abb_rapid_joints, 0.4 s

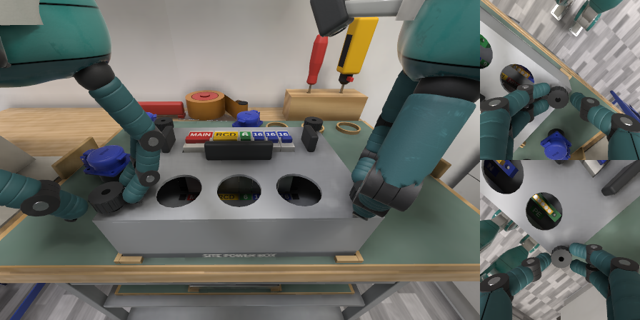R joints 110 57 -98 136 91 -67 140, 300 -111 107, 0 0 -100, 75 -66 0, 22, tips 0 -19 144, 12 19 146, -12 20 146. L joints 120 56 -109 136 -87 59 -135, 299 114 106, 0 0 -100, -60 80 0, 24, tips 0 21 145, 12 -20 146, -12 -21 147. Torso joints 472. Base. Head 0 37. Camera 195 0 216, 80 0 -60, 0 -100 0
T_ROB_R: MoveAbsJ [110.4,57.4,-98.0,135.8,91.2,-66.8,140.0], vmax, fine, tool0;
T_ROB_R: g_MoveTo 21.6;
T_ROB_R: Set_thumb [0.0,-19.1,144.4];
T_ROB_R: Set_index [11.5,19.3,146.0];
T_ROB_R: Set_middle [-11.5,19.7,145.9];
T_ROB_L: MoveAbsJ [119.6,55.9,-108.7,136.0,-87.0,58.5,-134.7], vmax, fine, tool0;
T_ROB_L: g_MoveTo 24.5;
T_ROB_L: Set_thumb [0.0,21.2,145.3];
T_ROB_L: Set_index [11.5,-20.0,146.2];
T_ROB_L: Set_middle [-11.5,-20.8,146.7];
Set_torso [471.5];
Set_base [0.0,0.0,0.0];
Set_head [-0.1,37.1];

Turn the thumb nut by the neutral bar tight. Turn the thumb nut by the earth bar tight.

T_ROB_R: MoveAbsJ [110.0,58.0,-97.3,136.1,91.1,-67.3,88.3], vmax, fine, tool0;
T_ROB_R: g_MoveTo 23.7;
T_ROB_R: Set_thumb [0.0,-21.2,145.3];
T_ROB_R: Set_index [11.5,19.8,146.0];
T_ROB_R: Set_middle [-11.5,20.2,146.3];
T_ROB_L: MoveAbsJ [120.8,56.0,-109.7,136.1,-86.3,57.2,-81.2], vmax, fine, tool0;
T_ROB_L: g_MoveTo 25.4;
T_ROB_L: Set_thumb [0.0,21.5,145.4];
T_ROB_L: Set_index [11.5,-20.6,146.1];
T_ROB_L: Set_middle [-11.5,-20.9,146.6];
Set_base [-0.1,0.1,0.0];
Set_head [-0.1,37.0];
